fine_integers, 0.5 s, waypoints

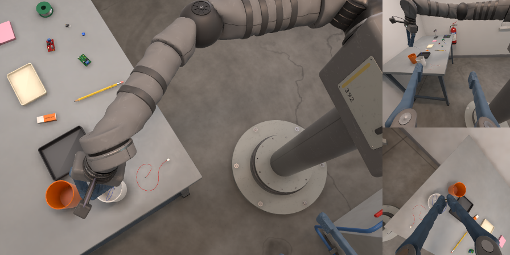R 771 -60 234, 45 10 -89, 81 -46 36, 4. L 358 207 280, 36 -88 -32, -92 -28 -27, 124. Camera 563 75 1000, -9 -25 -96, -93 35 0
77067,-5995,23403,24617,15415,6747,425,35765,20748,28036,16319,-14854,14316,12400

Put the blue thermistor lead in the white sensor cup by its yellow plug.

76364,-7760,12230,25556,16040,4083,0,35767,20748,28041,16319,-14857,14315,12400
